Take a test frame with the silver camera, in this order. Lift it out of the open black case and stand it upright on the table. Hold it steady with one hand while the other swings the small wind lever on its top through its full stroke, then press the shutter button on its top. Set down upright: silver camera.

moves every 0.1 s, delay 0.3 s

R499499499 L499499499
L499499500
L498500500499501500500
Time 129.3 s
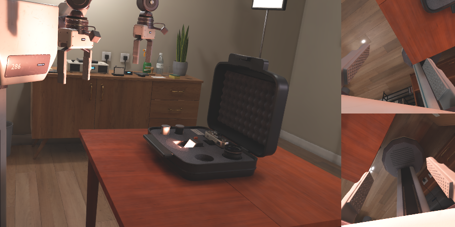C514 R434545505500600500463500407104e421456447 L475536605500600500463500407104e424450638

R498500500 L497501501498502500500
L495502502496503501500
L494504503494505501500
L493506503492506501500
L493508503490508501500
L492510501488510501500
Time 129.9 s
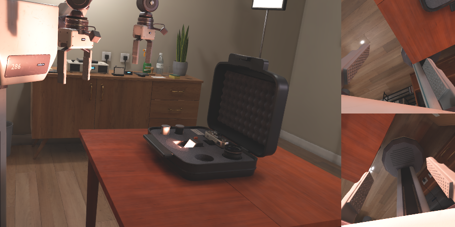C514 R433545505500600500463500407104e422456447 L474537606499600496460496408104e422453641

L491512498487513501500
L491514495485515500500e498533522
L491516491483518499500e500539523
L491517487481520498500e503544522
L491518482480523497500e507546519
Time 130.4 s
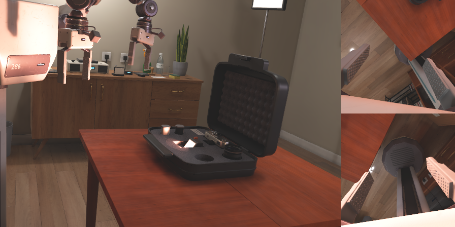C514 R433545505500600500463500407104e422457447 L471542607496598479447480418104e419462650

L492517476478525496500e512549515
L493516469477528494500e518550510
L493514464476530492500e523550505
L493512459475533489500e528550501
L494508455475534487500e535547493
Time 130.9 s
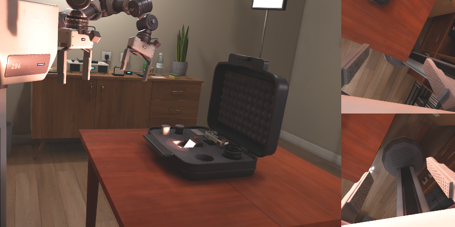C514 R433545505500600500463500407104e421457447 L467551598485584448419459457104e422488661

L493504452474536486500
L493500451474537485500
L491497451474538483500e547528474
L492496452475538481500e549517468
L493497454477538478500e549505463
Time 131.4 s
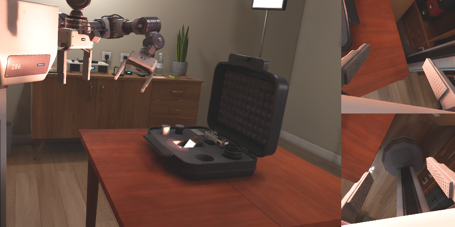C514 R433544505500600500463500407104e421457447 L465556577464563431407474526104e439510657

L495500456480538477500e550496456
L497502462483536477500e546488455
L499502467485536477500e543478452
L500502473487535477500e535471451
L503501478489535477500e531464451
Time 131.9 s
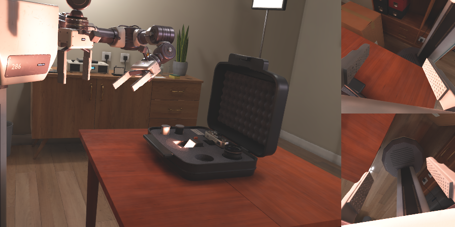C514 R433545505500600500463500407104e421456447 L463555554440554441443523579104e464512639

L507502484491534477500e523458452
L513502489494533476500e516452453
L520503495497531476500e509452455
L528504500500529475500e504453456
L536504504502526474500e499455459
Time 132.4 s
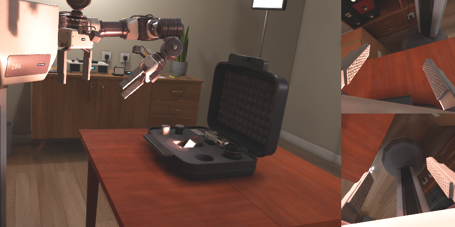C514 R433545505500600500463500407104e422456448 L465557544435568465504548587104e476499620

L542502508504525474500e494457463
L544497511505523476500e491461466
L544492513507521478500e489465469
L542487514508518480500e488468472
L538485514508516482500e487472476
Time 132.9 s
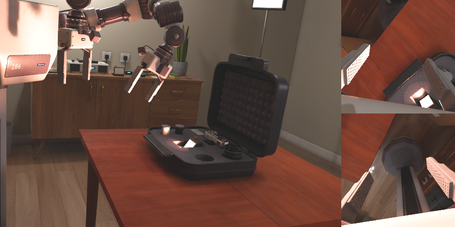C514 R433545505500600500463500407104e422456448 L480559544459591493562533571104e478476600

L533483513508514484500e487476480
L528483512507512487500e489481483
L522484510506509490500e491486486
L516488508505506493500e493490489
L509492505503504495500
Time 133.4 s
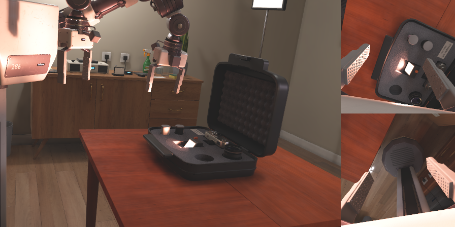C514 R433545505500600500463500407104e422456448 L502552552494599515588499548104e470458587

hold
hold
hold
hold
hold
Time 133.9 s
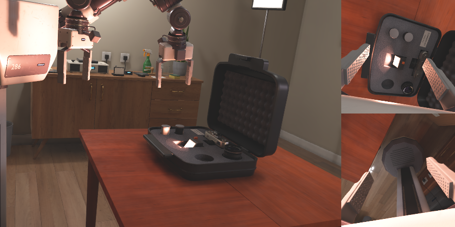C514 R433545505500600500463500407104e422456448 L508548555504598520591488540104e468455585

L498499499
L497498499
hold
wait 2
R499499500500510500460 L506505498499500499460
R499499500500521500460 L515511496498500499460
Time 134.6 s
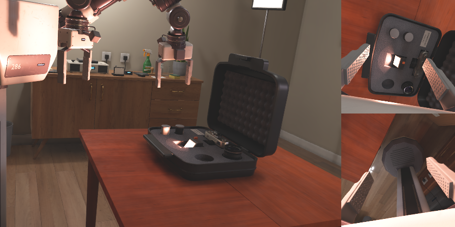C514 R433545505500600500463500407104e422456448 L508547555504598520591488540104e468455585

R499500500500535500460 L527520492496501498460e517523494
R499500499500544500460 L536526489495501497460e521531494
R499500499500549500460 L543531488493501496463e524538494
R499499500500550500460 L546533488493501496500e523541493
R498499500500551499460 L546533488493501495500e522544491
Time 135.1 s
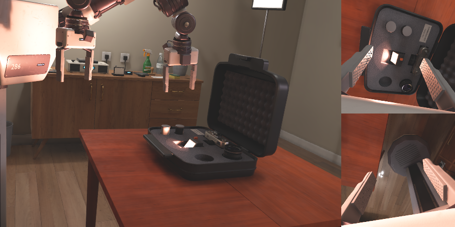C514 R433545505500600500434500425086e422457448 L515553553506598517591488540087e471459584

R498499500500551499460 L545532487493501495500e519545488
R498500499500550500460 L543530488493501495500e516543484
R498500500500549500460 L541528488493501496500e513544480
R499500500500542500463 L532523490494501497500e509536481
R499499500500531500500 L522516493496501497500
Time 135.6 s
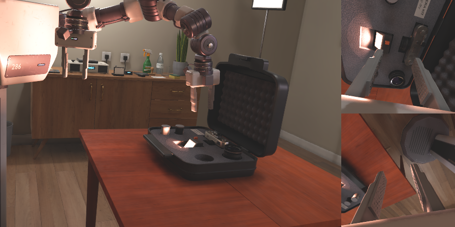C514 R434544505500600500400500501041e422457447 L538569547512599505591487540055e482479580

R498499499500517500500 L511506496
R497499499500507500500
hold
hold
R499500500
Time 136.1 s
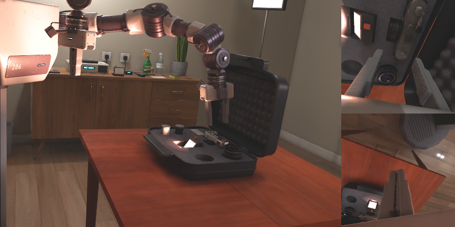C514 R434545505500600500415500553000e422457448 L551578544516599498591486540055e486492573

hold
hold
R497499499
hold
hold
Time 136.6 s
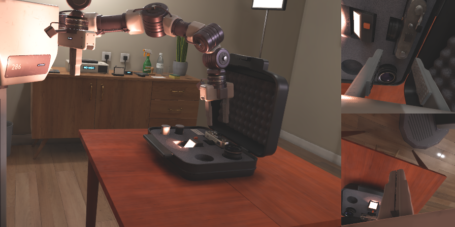C514 R434545505500600500415500553000e422457448 L551578544516599498591486540055e486492573

hold
R499500500500509500500 L503506501499500500500
R499500500500521500500 L507514502498501500500e503522489
R499500500500535500500e494493501 L511522503497501501500
R499499500500544499500e491489502 L512525503496501501500
